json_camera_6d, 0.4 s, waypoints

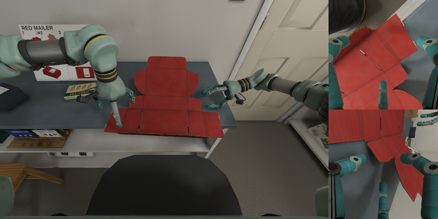R 210 -59 616, -92 31 25, -37 -90 -22, 69, tips 0 -42 147, 37 22 147, -37 21 147. L -182 2 487, -8 67 74, -98 -19 7, 128, tips 0 72 147, 62 -36 146, -63 -37 147. Base. Head 0 49. Camera 1275, 0 -66 -75
{"right": {"position": [0.210, -0.059, 0.616], "rotation": [-0.162, 0.291, -0.943, -0.368, -0.904, -0.216], "gripper": 0.069, "thumb": [0.000, -0.042, 0.147], "index": [0.037, 0.022, 0.147], "middle": [-0.037, 0.021, 0.147]}, "left": {"position": [-0.182, 0.002, 0.487], "rotation": [-0.191, 0.720, -0.667, -0.979, -0.192, 0.072], "gripper": 0.128, "thumb": [0.000, 0.072, 0.147], "index": [0.062, -0.036, 0.146], "middle": [-0.063, -0.037, 0.147]}, "base": [0.000, 0.000, 0.000], "head": [0.001, 0.849]}

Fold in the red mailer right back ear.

{"right": {"position": [0.213, -0.058, 0.616], "rotation": [-0.020, 0.596, -0.803, -0.451, -0.722, -0.525], "gripper": 0.070, "thumb": [0.000, -0.042, 0.147], "index": [0.037, 0.021, 0.147], "middle": [-0.037, 0.022, 0.147]}, "left": {"position": [-0.087, 0.026, 0.474], "rotation": [-0.452, 0.635, -0.626, -0.892, -0.331, 0.308], "gripper": 0.128, "thumb": [0.000, 0.072, 0.147], "index": [0.062, -0.036, 0.146], "middle": [-0.063, -0.036, 0.147]}, "base": [0.000, 0.000, 0.000], "head": [0.001, 0.849]}
